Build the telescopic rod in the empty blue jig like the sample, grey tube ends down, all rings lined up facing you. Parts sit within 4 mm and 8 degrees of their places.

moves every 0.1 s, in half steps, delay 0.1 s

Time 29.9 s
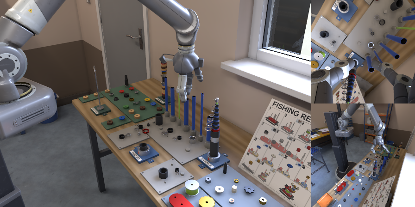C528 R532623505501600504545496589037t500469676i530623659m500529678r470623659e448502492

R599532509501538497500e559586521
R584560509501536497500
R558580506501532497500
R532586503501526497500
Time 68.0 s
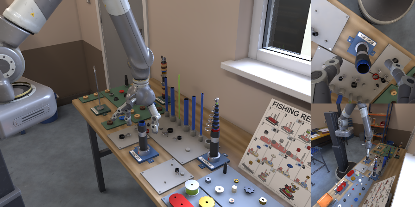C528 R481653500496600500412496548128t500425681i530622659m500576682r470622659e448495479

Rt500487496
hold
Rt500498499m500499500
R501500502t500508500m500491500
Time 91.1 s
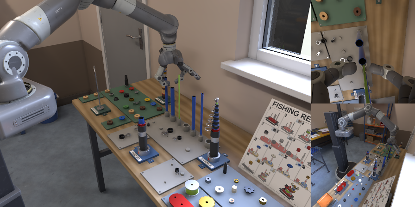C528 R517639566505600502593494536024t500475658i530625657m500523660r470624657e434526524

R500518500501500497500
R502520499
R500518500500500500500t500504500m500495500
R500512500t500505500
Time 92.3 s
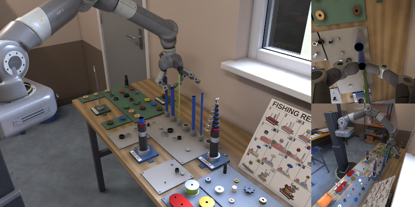C528 R517644566506600502593493536012t500480658i530622659m500515660r470623659e434529525

Ri500492506r500492506
Rt500507496i500492506m500489494r500492506
Rt500507497i500492506r500492506
R500496500i500492505r500492505
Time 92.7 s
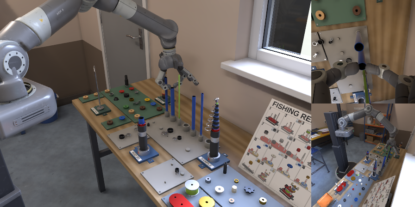C528 R517644566506600502593493536011t500480658i530614666m500515660r470614665e434529525

R500478500i500492505r500492505e492492502
R499458498i500492505r500492505
R497440495i500492505r500492505
R494428487i500493504r500492504
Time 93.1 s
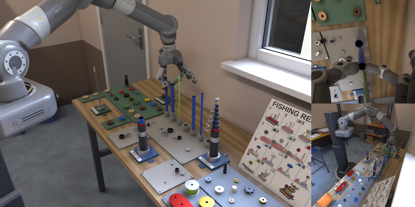C528 R516638565506600503593493536011t500480658i530604672m500515660r470604672e433527524

R480422463
R462422434
R453428414r500497501
R449438407e450412455
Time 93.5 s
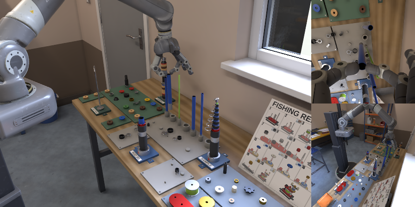C528 R511621555507600503593492536011t500480658i530599675m500515660r470597675e426511519

R450446404e450420450
R448448403e453426443
R444450400e454430435
R446454399
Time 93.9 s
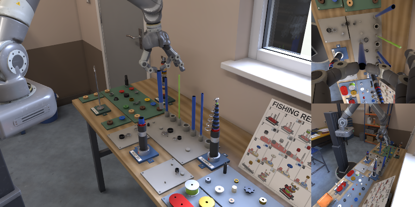C528 R498607531507600504593492536011t500480658i530598675m500515660r470595676e412488503

R448456399
R447458401
R450464408
R456472417
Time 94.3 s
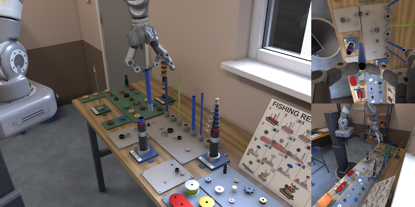C528 R486598510507600504593492536011t500480658i530598675m500515660r470595676e403474484

R469486439
R480498463
R491502482
hold
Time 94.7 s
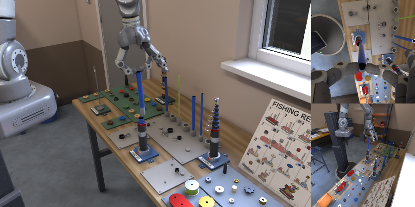C528 R481597500507600503593493536011t500480658i530598675m500515660r470595676e400471474

hold
hold
R500502500499500503500
R498504501
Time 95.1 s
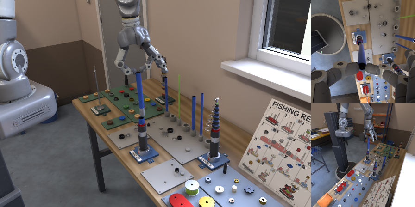C528 R481597500506600502593493536011t500480658i530598675m500515660r470595676e400471474

R498506501499500503500
R498506501499500503500
R500504500
R500504500
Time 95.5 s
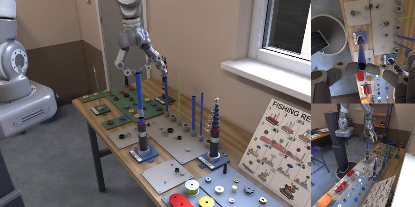C528 R481598500504600502593496536011t500480658i530598675m500515660r470595676e401471476

hold
hold
R500500500
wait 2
R500502500
hold
R497502499
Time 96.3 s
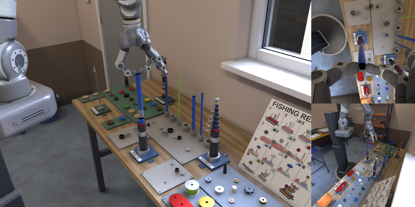C528 R481598500504600502593495536011t500480658i530598675m500515660r470595676e401472477

R497504499
R500504500
R503504501
R502506499
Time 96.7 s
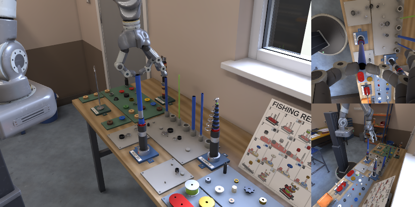C528 R481599500504600502593496536011t500480658i530598675m500515660r470595676e401472477

R500506500
R500506500
R500506500
hold
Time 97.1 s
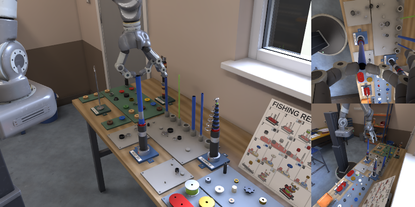C528 R481601500504600502593495536011t500480658i530598675m500515660r470595676e402472478

hold
R500506500
R500510500
R502526499
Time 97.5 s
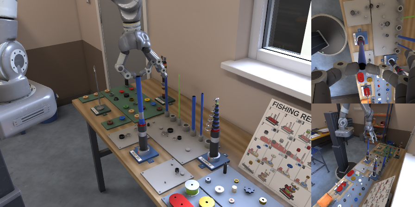C528 R481601500504600502593495536011t500480658i530598675m500515660r470595676e402472479

R500544500e516516539
R500566500e526524550
R498584501e537532551
R499592498
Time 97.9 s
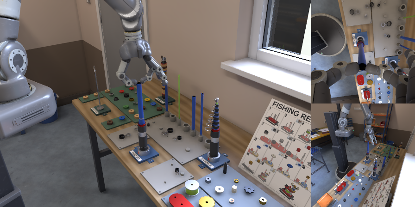C528 R481613500504600502593496536012t500480657i530598675m500515659r470595676e407477488

R498592496
R497592499
R497592499500500500500
R497582499
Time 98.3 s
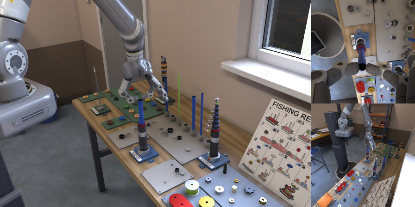C528 R481631500504600501593496536012t500480657i530598675m500515659r470595676e417485496

R499568498
R497552499
R497540499
R497530499
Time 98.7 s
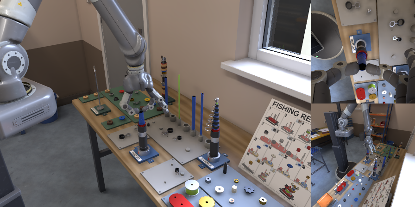C528 R481641500504600501593496536012t500480657i530598675m500515659r470595676e424490499

R500522500
R500516500
Rt500507497i500499500m500489497
R497512499
hold
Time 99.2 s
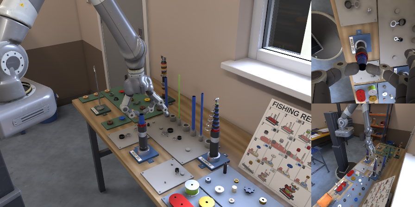C528 R481643500504600502593495536012t500480657i530597675m500515659r470595676e425490499

R498510501t500505498i500499501m500491498
R498502501t500502499i500499500m500497499
R498494501t500499500i500501500m500501500
Rt500498500i500501500m500502500
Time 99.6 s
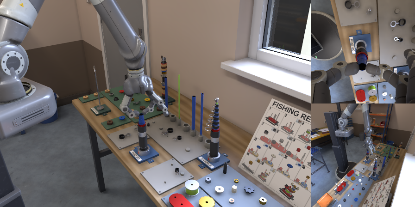C528 R481643500504600502593495536012t500480657i530597676m500515660r470595676e425490499

R499498498t500496500m500504500
Rt500496500i500511494m500506500r500512494
Ri500518488m500505500r500520489
Ri500518488r500520488
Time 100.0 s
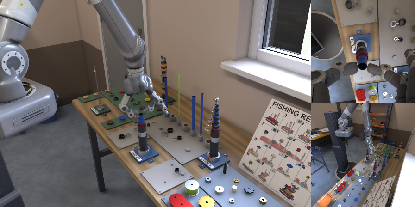C528 R481642500504600502593496536020t500476657i530604672m500520659r470602673e425490499

R504494503t500500501i500513491m500500501r500516489
R514482511i500510492r500511491
R528472527i500506495
R545474558t500501500i500504496r500503497
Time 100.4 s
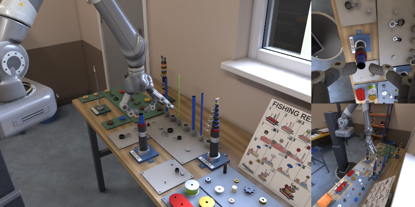C528 R482640501504600502593496536022t500476658i530620661m500521660r470621660e424489499

R557482588i500504496r500503497e494536547
R564488603r500503497e499546554
R568488598501500497500i500505496e511546546
R587488576r500503497
